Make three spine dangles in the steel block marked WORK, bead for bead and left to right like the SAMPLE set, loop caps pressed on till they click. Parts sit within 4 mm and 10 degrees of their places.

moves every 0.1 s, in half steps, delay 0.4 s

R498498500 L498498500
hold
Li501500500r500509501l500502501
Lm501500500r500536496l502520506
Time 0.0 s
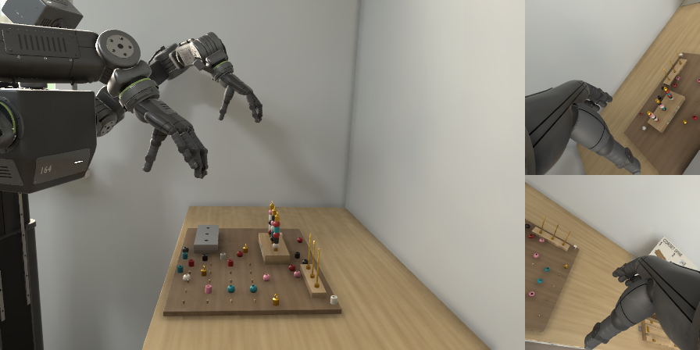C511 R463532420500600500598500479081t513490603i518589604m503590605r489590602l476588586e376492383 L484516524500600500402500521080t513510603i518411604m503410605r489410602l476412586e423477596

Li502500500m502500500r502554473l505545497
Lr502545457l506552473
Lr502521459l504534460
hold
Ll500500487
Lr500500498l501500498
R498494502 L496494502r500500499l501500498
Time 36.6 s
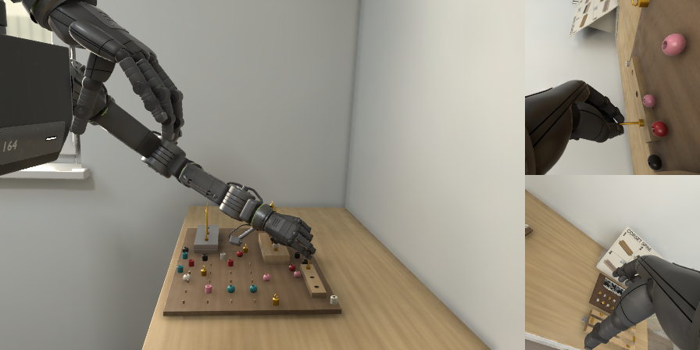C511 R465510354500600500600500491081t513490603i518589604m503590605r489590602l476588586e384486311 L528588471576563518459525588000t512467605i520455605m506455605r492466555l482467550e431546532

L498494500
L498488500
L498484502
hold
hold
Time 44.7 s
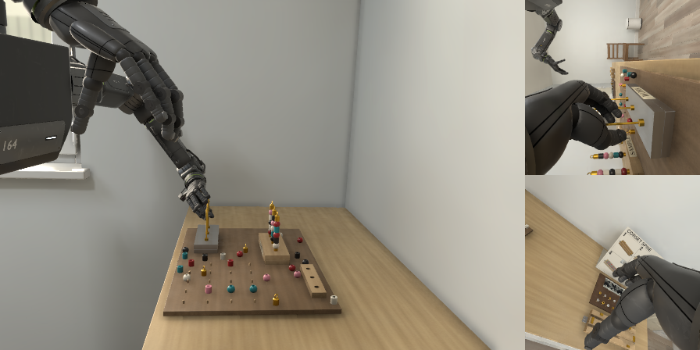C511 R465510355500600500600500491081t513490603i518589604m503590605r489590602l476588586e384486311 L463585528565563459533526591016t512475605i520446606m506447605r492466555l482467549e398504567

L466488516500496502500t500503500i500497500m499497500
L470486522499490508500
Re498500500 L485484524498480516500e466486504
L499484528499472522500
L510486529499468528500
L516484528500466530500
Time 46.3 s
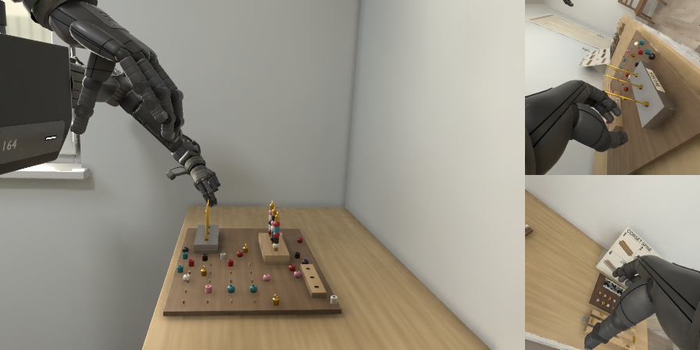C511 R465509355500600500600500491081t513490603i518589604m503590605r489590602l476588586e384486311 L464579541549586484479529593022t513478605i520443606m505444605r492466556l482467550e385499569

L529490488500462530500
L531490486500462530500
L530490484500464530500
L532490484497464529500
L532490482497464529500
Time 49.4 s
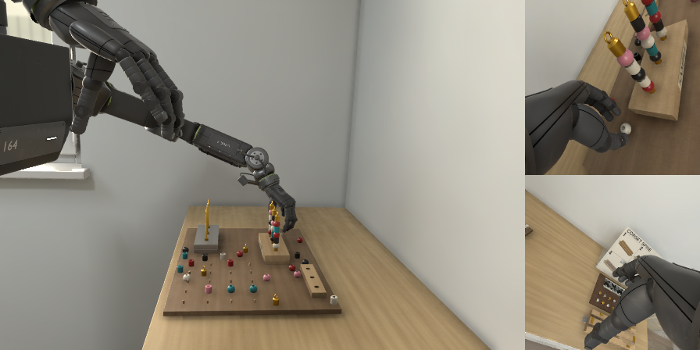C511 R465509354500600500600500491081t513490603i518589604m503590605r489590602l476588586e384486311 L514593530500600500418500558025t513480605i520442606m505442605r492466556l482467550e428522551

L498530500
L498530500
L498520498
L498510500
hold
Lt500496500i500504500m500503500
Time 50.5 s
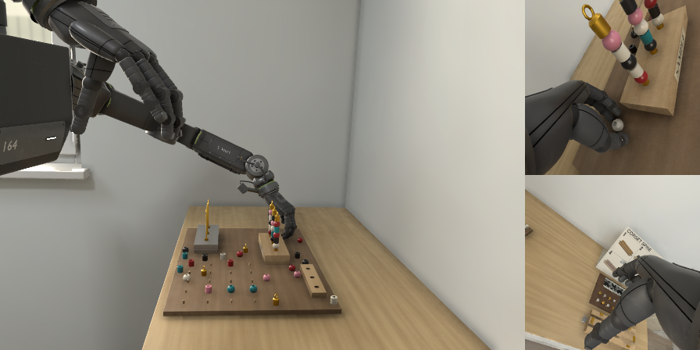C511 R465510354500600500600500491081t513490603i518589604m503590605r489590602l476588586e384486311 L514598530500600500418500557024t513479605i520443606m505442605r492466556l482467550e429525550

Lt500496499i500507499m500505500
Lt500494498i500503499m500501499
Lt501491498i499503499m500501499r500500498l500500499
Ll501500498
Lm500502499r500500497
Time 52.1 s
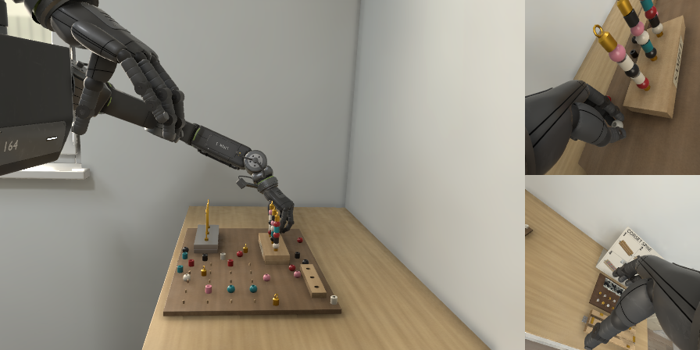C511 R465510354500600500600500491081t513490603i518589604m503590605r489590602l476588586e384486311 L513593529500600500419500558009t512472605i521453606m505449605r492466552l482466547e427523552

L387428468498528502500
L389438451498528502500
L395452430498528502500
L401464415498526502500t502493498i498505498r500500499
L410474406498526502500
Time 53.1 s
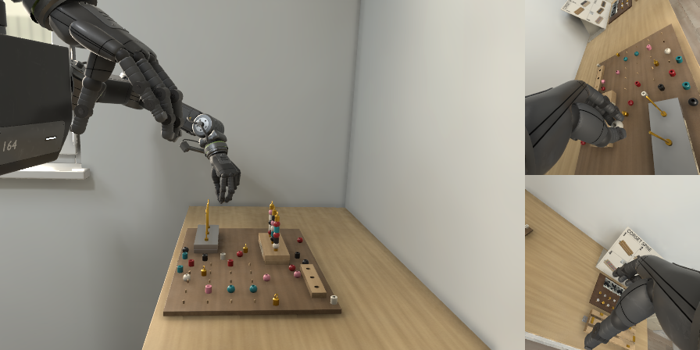C511 R465510354500600500600500491081t513490603i518589604m503590605r489590602l476588586e384486311 L474569515501600500442500581009t513473605i520453606m505449605r492466551l482466546e400502567

hold
hold
hold
L498508500
L498518498
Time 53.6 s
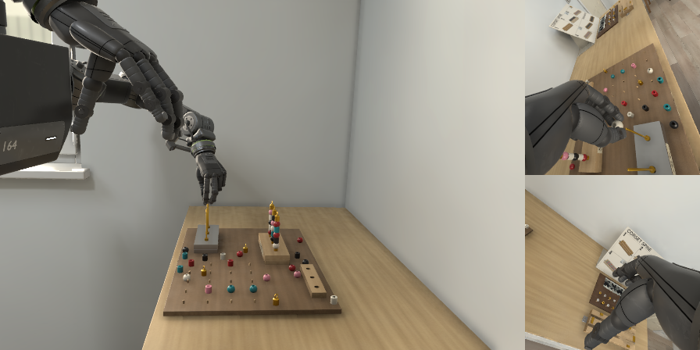C511 R465510354500600500600500491081t513490603i518589604m503590605r489590602l476588586e384486311 L465567503500600500450500586009t513473605i520453606m505449605r492466551l482466546e399501567

L498526498
L498530498
L498540500
L498552500
L498566500
L498572500
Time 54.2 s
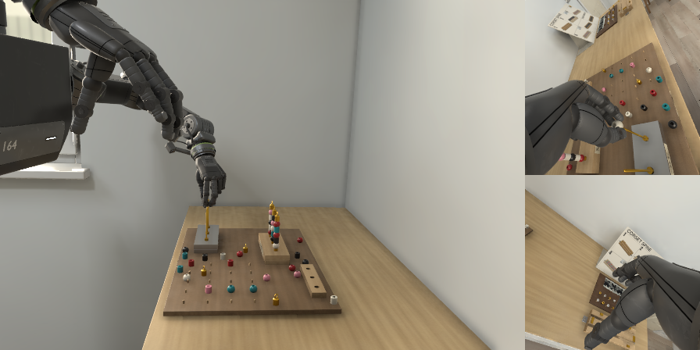C511 R465510354500600500600500491081t513490603i518589604m503590605r489590602l476588586e384486311 L465569503500600500450500586009t513473605i520453606m505449605r492466551l482466546e400502567

L498566500
L498552500t501495499i500503499
L498530498t500498500i500501500m500501500
Lt500501500i500499500m500499500
L498504500t500501500i499499500m500498500
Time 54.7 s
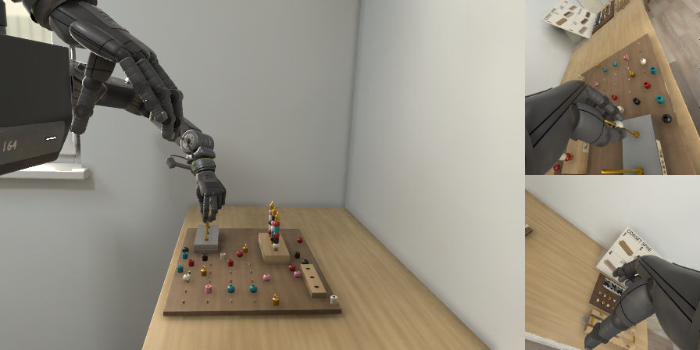C511 R465510354500600500600500491081t513490603i518589604m503590605r489590602l476588586e384486311 L465581503499600499450500586009t513473605i520453606m505449605r492466551l482466546e403506566

L498500500t500502500i499498500m500498500
Lt500502500i500497500m500497500
Lt500505500i500493500m500494500r500500501l500500501
Lt500503499i500492499m500496500r500500502
Li500495499m500498500r500501502l500501502
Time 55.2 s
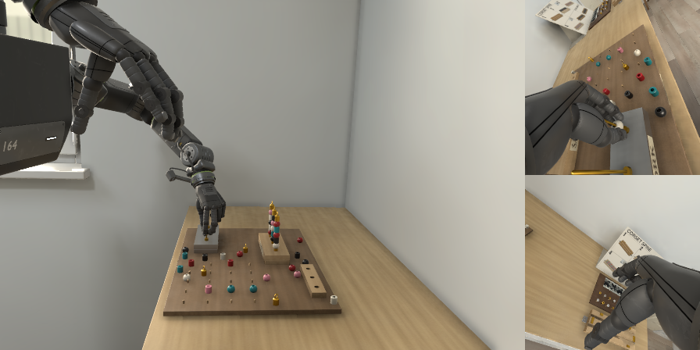C511 R465510354500600500600500491081t513490603i518589604m503590605r489590602l476588586e384486311 L465588503500600500450500586011t513474605i520452606m505448605r492466551l482466546e404509565

Lt500500499r500501502l500501502
Ll500501502
Lr500500502
Ll500500501
hold
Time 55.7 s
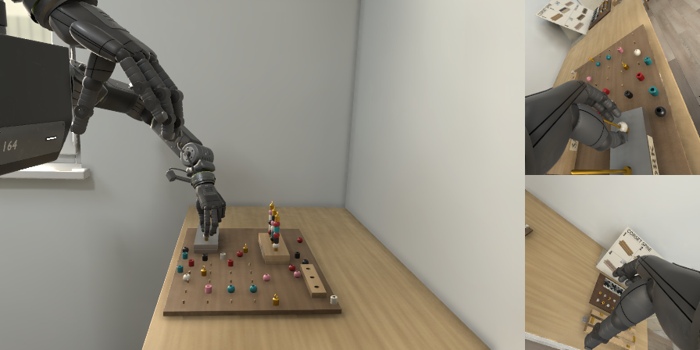C511 R465510354500600500600500491081t513490603i518589604m503590605r489590602l476588586e384486311 L465588503500600500450500586022t512478605i519444605m505443605r492466553l482466548e404509565

hold
L498482500
L498462500
L498428500
L492406497500502500500t500502500i500498500m500498500
L468414484500512500500
L442444469500524500500
L431496464500534500500
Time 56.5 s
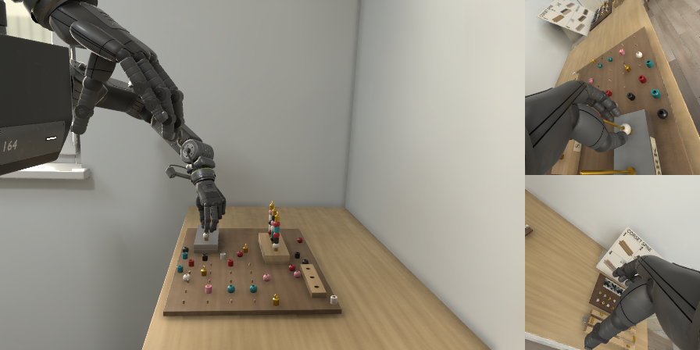C511 R465510354500600500600500491081t513490603i518589604m503590605r489590602l476588586e384486311 L465584503500600500450500586022t513478604i520444605m505443605r492467555l482467550e404508566

L435544466500536500500
L457586477500532500500
L476606489500524500500
L489598495500516500500
L494574499
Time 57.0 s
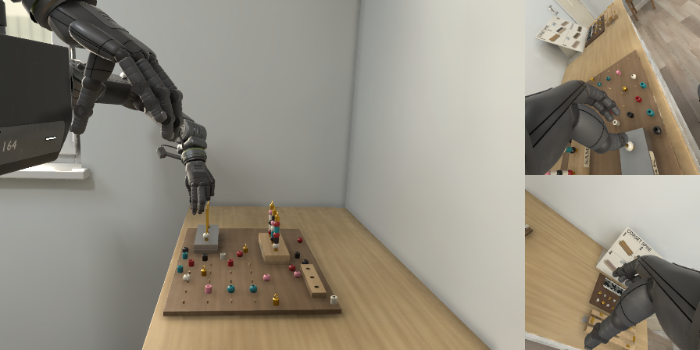C511 R465510354500600500600500491081t513490603i518589604m503590605r489590602l476588586e384486311 L457573499500600500461500592025t512480604i520442605m505441605r492467555l482467550e399502567

L496544499
hold
L498506500500500500500
hold
hold
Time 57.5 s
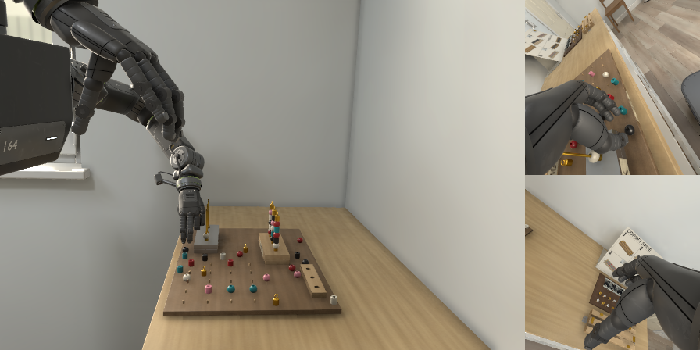C511 R465510355500600500600500491081t513490603i518589604m503590605r489590602l476588586e384486311 L453591496500600500475500597025t512480604i520442605m505441605r492467555l482467550e404510565

hold
L500508500e510500497
L498518500
L500526502500498500500
L498528502
L498520502
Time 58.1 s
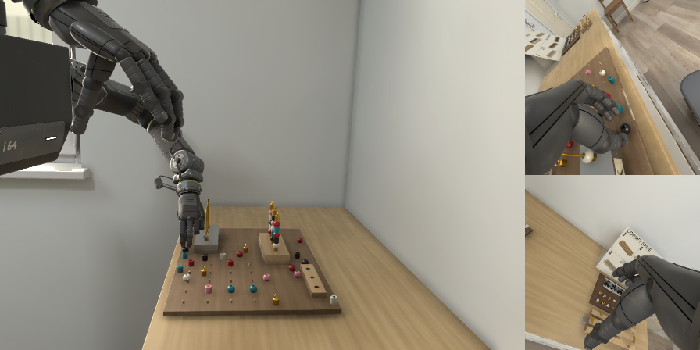C511 R465510354500600500600500491081t513490603i518589604m503590605r489590602l476588586e384486311 L453593496500600500475500597025t512480604i520442605m505441605r492467555l482467550e405512565

hold
L498504500
Lt500497500i500503500m500503500
Lt500495500i500505500m500505500
Lt500495500m500505500
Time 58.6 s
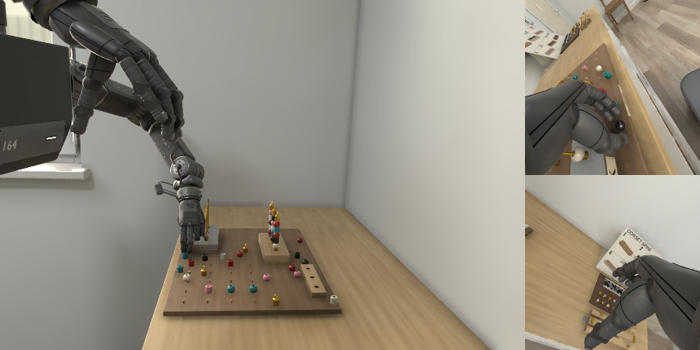C511 R465510354500600500600500491081t513490603i518589604m503590605r489590602l476588586e384486311 L453597497500600500474500597025t512480604i520442605m505441605r492467555l482467550e406513564

Lt500495500i500505500m500505500
Lt500496500i500505500m500505500
Lt500496500i500505500m500505500
Lt500495500i500505500m500505500
Lt500500499i500500499m500506500
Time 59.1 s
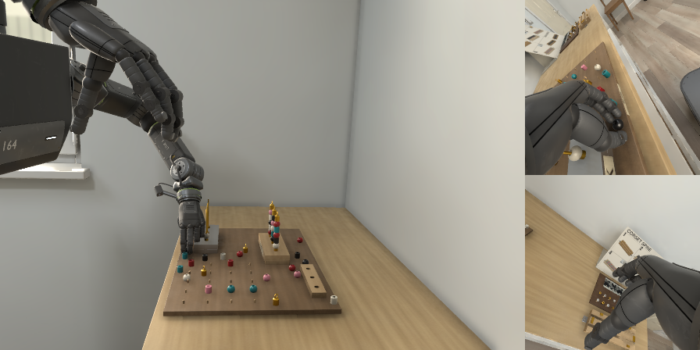C511 R465510354500600500600500491081t513490603i518589604m503590605r489590602l476588586e384486311 L453598497500600500474500597018t512476604i520446605m505446605r492467555l482467550e407514564

L498500500t500496499i500502499m500502499
Lt501493498i499503499r499499498l500500499
Ll501500498
Lr500500498
Lt500495499r500500498l501500498
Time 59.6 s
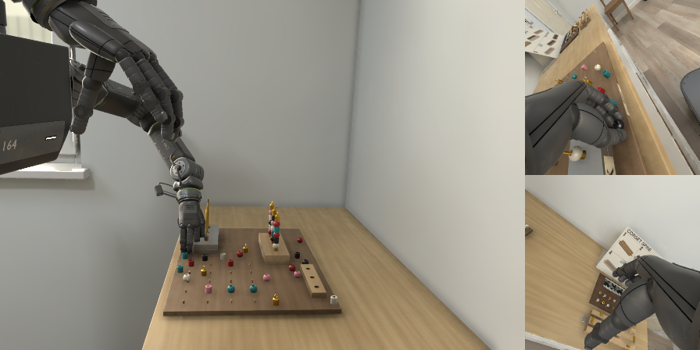C511 R465510354500600500600500491081t513490603i518589604m503590605r489590602l476588586e384486311 L453598497500600500474500597011t512474605i520450606m505451606r492467555l482467550e407513564

Li500504499
hold
hold
L498484500
L498466500
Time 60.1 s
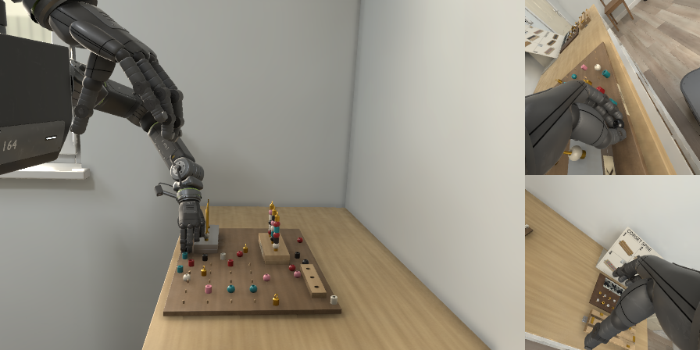C511 R465510354500600500600500491081t513490603i518589604m503590605r489590602l476588586e384486311 L453598497500600500474500597010t513473605i520450606m505452605r492466553l483467548e407513564

L498436500500496500500
L498412502500492500500
L503390508500488500500
L508382517500486500500
L521394538500478500500t502495499r500499499l500499499
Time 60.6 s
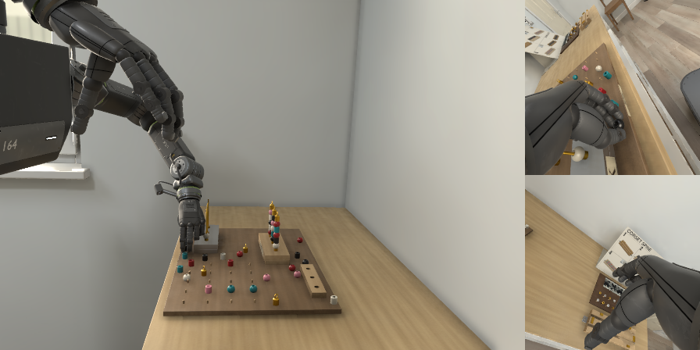C511 R465510354500600500600500491081t513490603i518589604m503590605r489590602l476588586e384486311 L453596497500600500474500597009t512473605i520451606m505452605r492466552l483467547e406512564

L531416559500470500500
L542444577498462500500
L547462585498462500500
L542478575500468500500
L531486559500476500500
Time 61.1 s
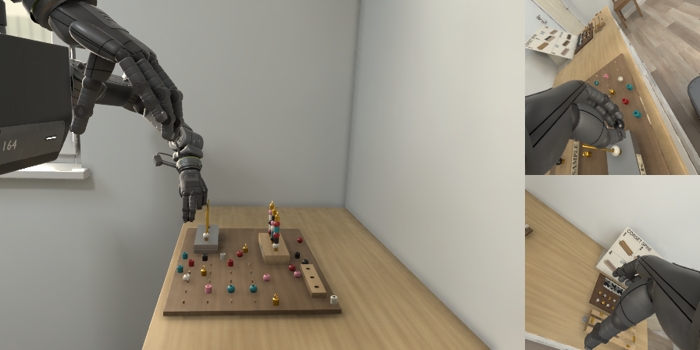C511 R465510354500600500600500491081t513490603i518589604m503590605r489590602l476588586e384486311 L455576499500600500466500594009t512473605i520451606m505451605r492466552l482467547e399502567

L518492534
hold
hold
hold
hold
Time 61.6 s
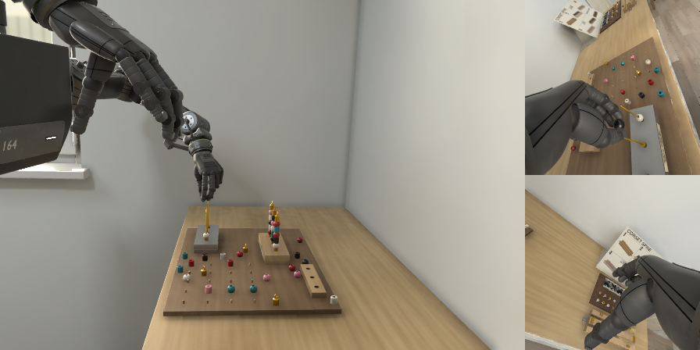C511 R465510355500600500600500491081t513490603i518589604m503590605r489590602l476588586e384486311 L463568514500600499445500583009t513473605i520451606m505452605r492465551l482466546e393496568

L500508500
L500518500
L500526500
L500530498
L498540498
L498552498
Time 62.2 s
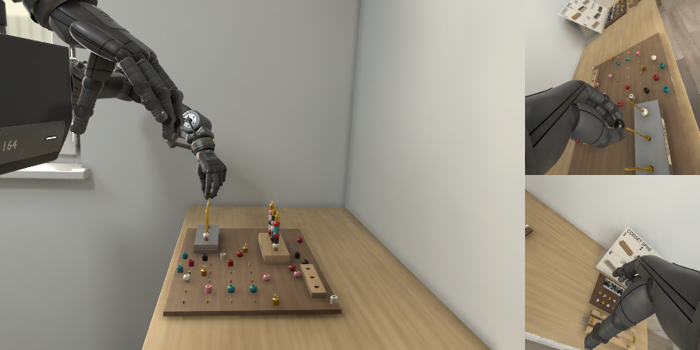C511 R465510354500600500600500491081t513490603i518589604m503590605r489590602l476588586e384486311 L464567516500600500443500582009t513473605i520451606m505452605r492465551l482466546e392496568

L498564500
L498572500
L498566500
L498552500t501496499i499503499
L498530500t500499500i500501500m500501500
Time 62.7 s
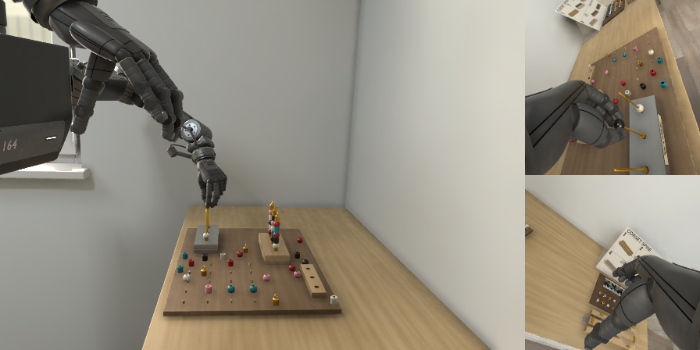C511 R465510354500600500600500491081t513490603i518589604m503590605r489590602l476588586e384486311 L465573516500600499443500582009t513473605i520451606m505452605r492465551l482466546e395498568

Lt500501500i500499500m500499500
L498504500t500501500i500499500m500498500
Lt500502500i500498500m500497500
Lt500503500i500497500m500497500
Lt500505500i500494500m500494500r500500501l500500501
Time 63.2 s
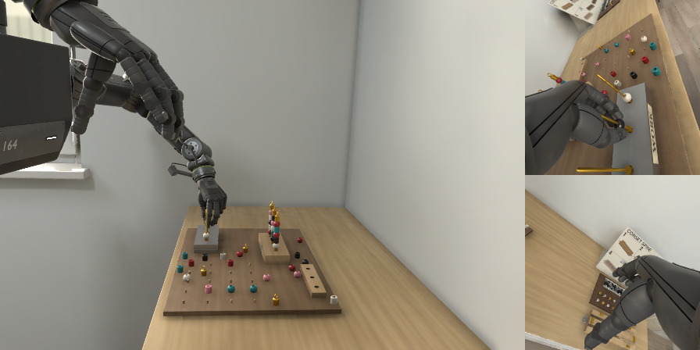C511 R465510355500600500600500491081t513490603i518589604m503590605r489590602l476588586e384486311 L465587516500600499443500582010t513474605i520450606m505452605r492465551l482466546e399503567

Lt500502500r500500502
Ll500501502
Lr500500502l500501502
Li499500500l500501502
Lr500500502
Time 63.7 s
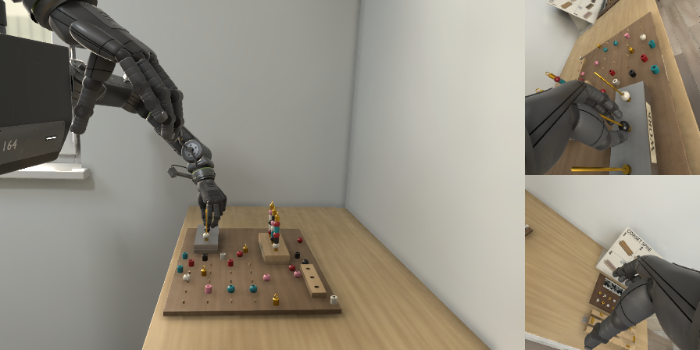C511 R465510354500600500600500491081t513490603i518589604m503590605r489590602l476588586e384486311 L465588516500600500443500582017t512477605i520447606m505448605r492465551l482466546e399504567

Ll500500501
hold
Lr500501501
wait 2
L498486498
L498468498
L498438500
L498414500t500501500i500499500m500498500
L500392498500502500500
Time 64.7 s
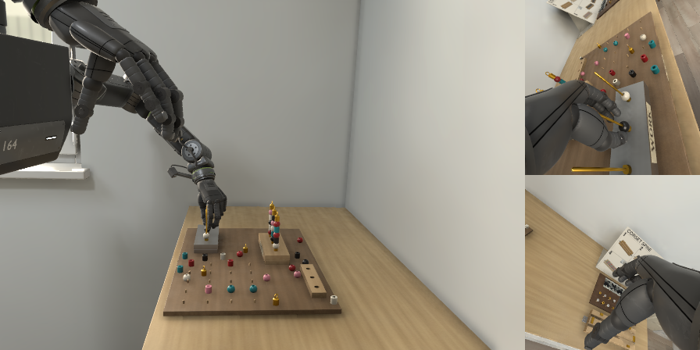C511 R465510354500600500600500491081t513490603i518589604m503590605r489590602l476588586e384486311 L465587516500600500443500582022t512478605i520443606m505444605r492466555l482467550e399504567

L503390492500506500500
L523432473500516500500
L544488452500524500500
L563540436500530500500
L570570429500530500500e605586467
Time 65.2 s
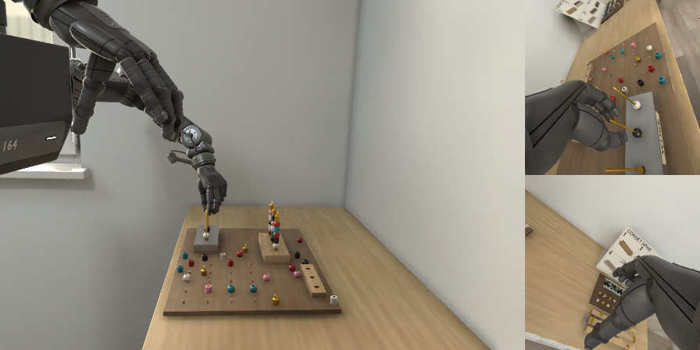C511 R465510355500600500600500491081t513490603i518589604m503590605r489590602l476588586e384486311 L465575516500600500443500582023t512478605i520443606m505443605r492466555l482467550e395498568

L568582429500528500500e606582457
L566584429500528500500
L560580432502526498500
L555576439502524498500
L539566455502516498500
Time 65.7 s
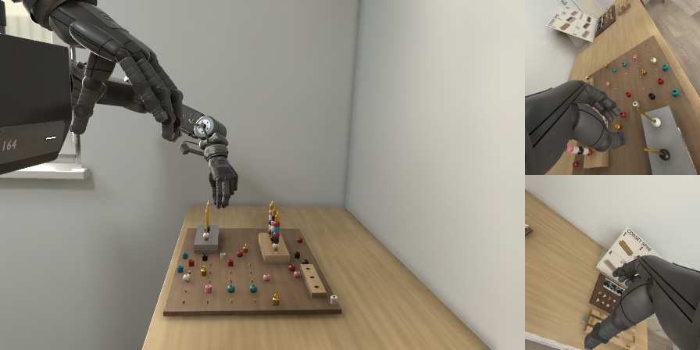C511 R465510354500600500600500491081t513490603i518589604m503590605r489590602l476588586e384486311 L474572507500600500456500590024t512479605i520442606m505442605r492466555l482467550e405506565

L523552475
L509534489
hold
L498504500500500498500
hold
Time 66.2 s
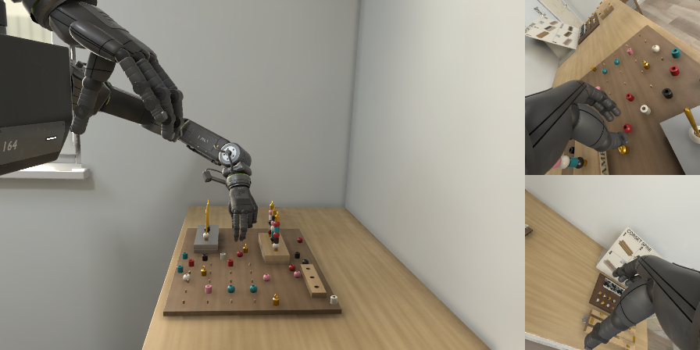C511 R465510354500600500600500491081t513490603i518589604m503590605r489590602l476588586e384486311 L487588494499600500473500596024t512479605i520442606m505442605r492466555l482467550e424521555

hold
hold
hold
hold
L498500502
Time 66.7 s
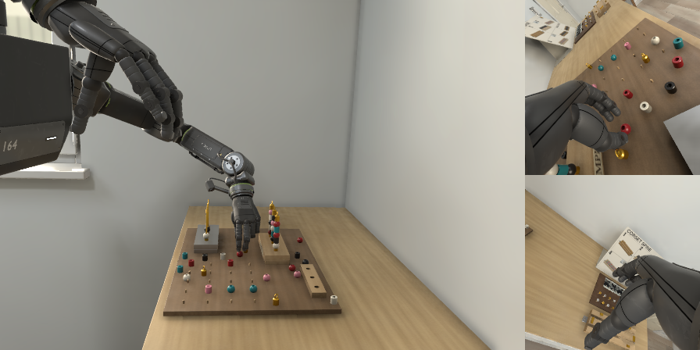C511 R465509354500600500600500491081t513490603i518589604m503590605r489590602l476588586e384486311 L488593493500600500474500597024t512479605i520442606m505442605r492466555l482467550e425523553

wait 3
L498508500
L498520500500502500500
L498528500
L498530498
L498522498
hold
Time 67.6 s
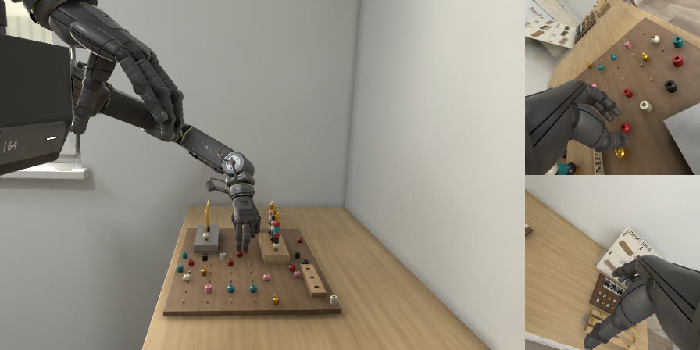C511 R465510354500600500600500491081t513490603i518589604m503590605r489590602l476588586e384486311 L488593493500600500474500597024t512479605i520442606m505442605r492466555l482467550e425523553

hold
Lt500495500i500505500m500503500
Lt500493500i500507500m500505500
Li500508499m500505500
Lt500493499i500508499m500505500
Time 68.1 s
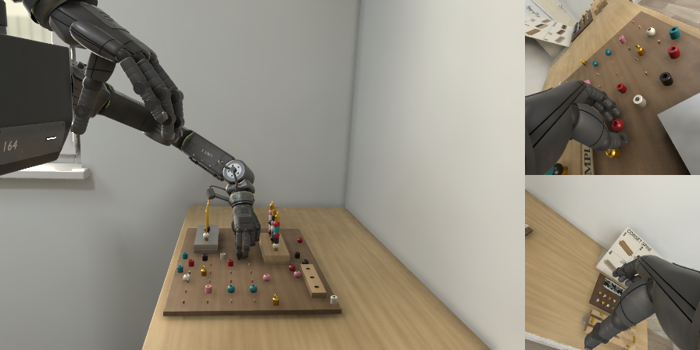C511 R465510354500600500600500491081t513490603i518589604m503590605r489590602l476588586e384486311 L488598493500600500475500597024t512479605i520443606m505442605r492466555l482467550e426526551

Lt500493500i500507500m500505500
Lt500498500i500501500m500505500
Lt500499499
Lt501493497i499505498m500502498r500500499
Lr500500498l501500498
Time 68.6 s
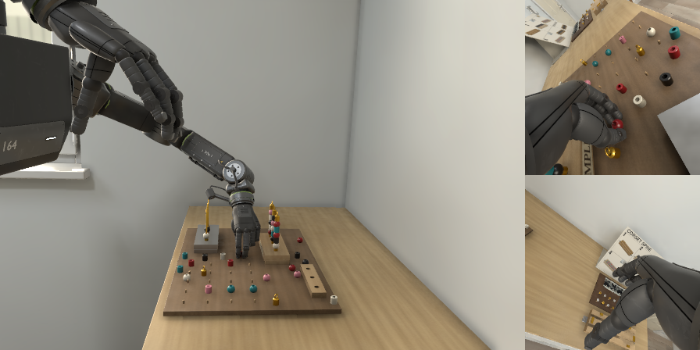C511 R465510354500600500600500491081t513490603i518589604m503590605r489590602l476588586e384486311 L488598493500600500475500597012t512473605i520450606m505447605r492466555l482467550e426526551

Lm500501499r500500497
Li500504499
Lr500500498l500499498
hold
hold
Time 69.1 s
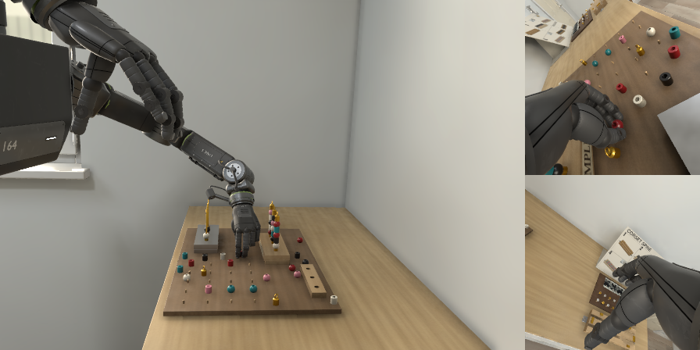C511 R465510354500600500600500491081t513490603i518589604m503590605r489590602l476588586e384486311 L488598493500600500475500597009t512473605i520452606m505450605r492466555l482467549e426526551

L498486502
L495472505
L486448520m500503499r500499499
L472434538
L459422559
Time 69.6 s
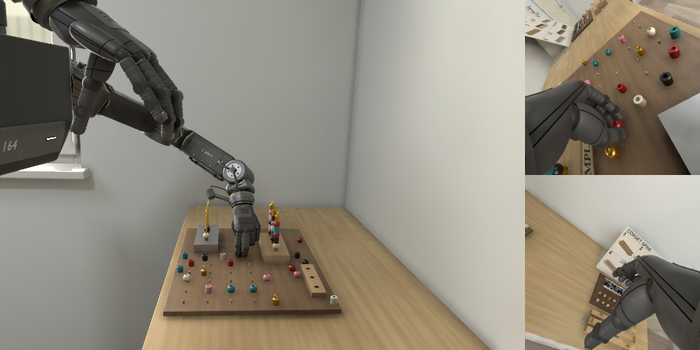C511 R465510354500600500600500491081t513490603i518589604m503590605r489590602l476588586e384486311 L488598493500600500475500597009t512472605i521452606m505449605r492466552l482466546e426526551

L449418573
L443416580
L442416582
L440422584
L438428588
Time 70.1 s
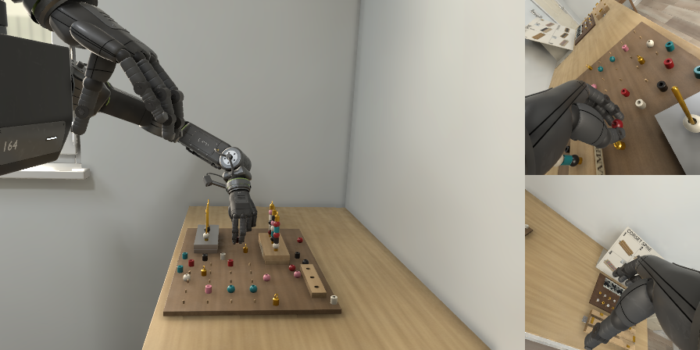C511 R465510354500600500600500491081t513490603i518589604m503590605r489590602l476588586e384486311 L486590496500600500475500597008t512472604i521452606m505450605r492466551l482466546e421520556

L437444590
L438460586
L448478571
L462492553
L478498531t502493499i498504498m500502499
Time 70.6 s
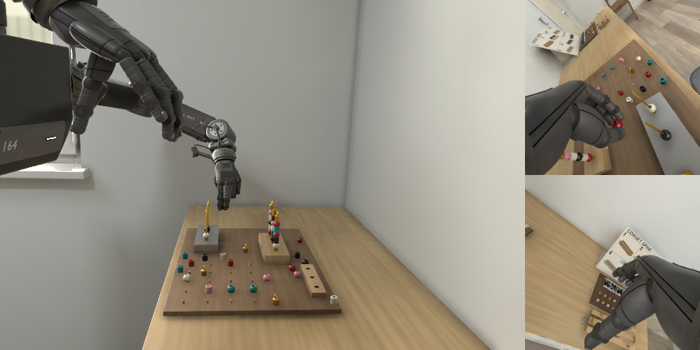C511 R465510354500600500600500491081t513490603i518589604m503590605r489590602l476588586e384486311 L473572514501600500474500597008t512472604i521452606m505450605r492465551l482466546e405506566

hold
L495500505
hold
hold
hold
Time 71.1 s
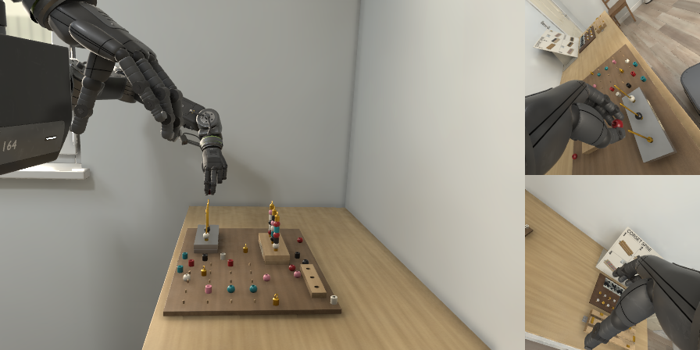C511 R465509355500600500600500491081t513490603i518589604m503590605r489590602l476588586e384486311 L464567528500600500475500597008t512472605i521452606m505450605r492465551l482466546e394497568

hold
L496508500
L496518499
L496526499
L496530499
L498538500
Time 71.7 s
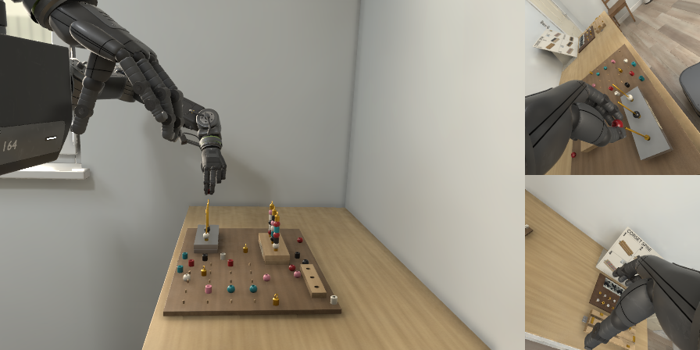C511 R465510355500600500600500491081t513490603i518589604m503590605r489590602l476588586e384486311 L463567528500600500475500597009t512472605i520452605m505450605r492465551l482466546e393496568

L498550500
L498564500
L498570498
L498564500
L498552498t501495499i500503500m500501500
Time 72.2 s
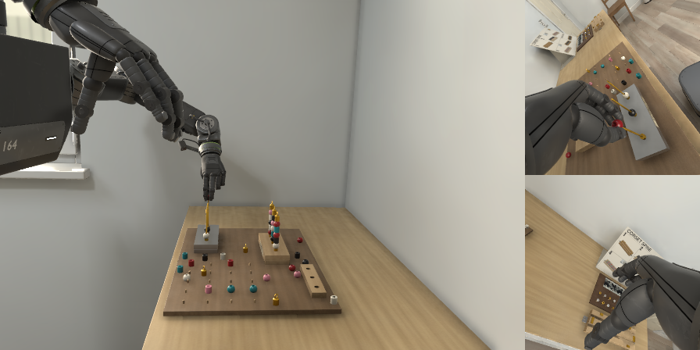C511 R465510354500600500600500491081t513490603i518589604m503590605r489590602l476588586e384486311 L463572528500600500475500597009t512472605i520452605m505450605r492465551l482466546e395498568

L498532498t500498500i500501500
Lt500501500i500499500m500499500
Lt500501500m500499500
Lt500502500i500498500m500498500
Lt500502500i500497500m500497500
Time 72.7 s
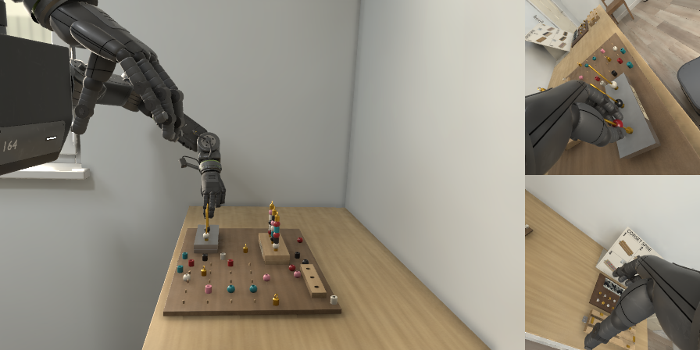C511 R465510355500600500600500491081t513490603i518589604m503590605r489590602l476588586e384486311 L463585528500600500475500597009t513472605i520451606m505450605r492465551l482466546e399503567

Lt500506500i500494500m500494500r500500501l500500501
Lt500504499r500500502
Lm500498500l500501502
Lt500500499r500500502l500501502
Ll500501502
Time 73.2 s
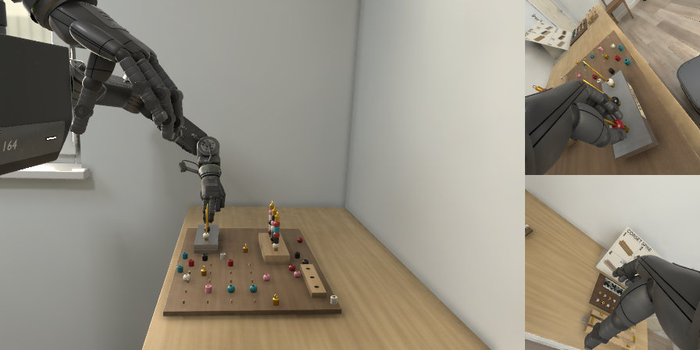C511 R465510354500600500600500491081t513490603i518589604m503590605r489590602l476588586e384486311 L463587528500600500475500597013t512475606i520449606m505448605r492465551l482466546e400504567

Lr500500502
hold
Ll501500501
Lr500501501
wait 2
L498484500
L498464500
L498432500
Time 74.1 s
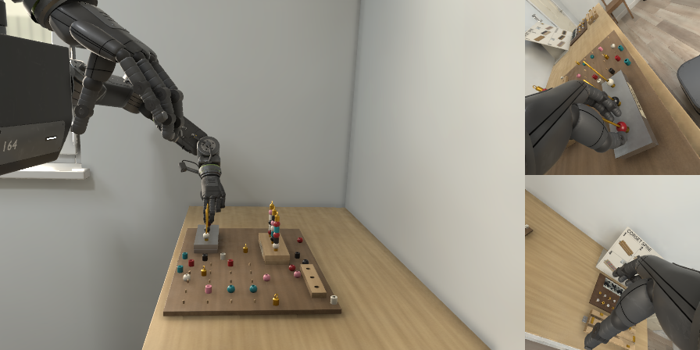C511 R465510355500600500600500491081t513490603i518589604m503590605r489590602l476588586e384486311 L463587528500600500475500597021t512478604i520444606m505444605r492466555l483467550e400504567

L498404500i500499500
L498382498500502500500
L499372494500506500500
L500380470500510500500
L503398439500514500500
L506432405498518500500
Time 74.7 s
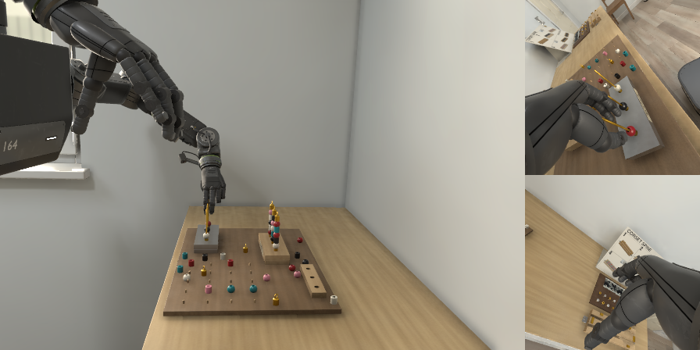C511 R465510355500600500600500491081t513490603i518589604m503590605r489590602l476588586e384486311 L463581528500600500475500597021t512478604i520444606m505444605r492467556l483467550e397500568

L510466382498520502500
L510502372498522502500
L509532374500522500500e586562477
L508564388500522500500e581562474
L505590407498520498500
